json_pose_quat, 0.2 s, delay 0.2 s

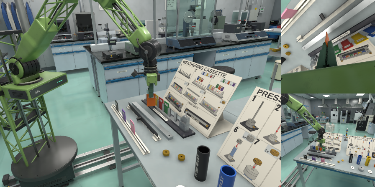R 922 -54 133, 0 1 -100, -38 92 1, 2. Base. Camera 1138 -853 519, -29 87 -40, 95 30 -4
{"arm": {"position": [0.922, -0.054, 0.133], "rotation": [0.002, 0.196, -0.981, -0.004], "gripper": 0.002}, "base": [0.000, 0.000, 0.000]}

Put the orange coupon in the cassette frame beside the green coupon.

{"arm": {"position": [0.979, -0.048, 0.135], "rotation": [0.002, -0.120, -0.993, 0.000], "gripper": 0.000}}
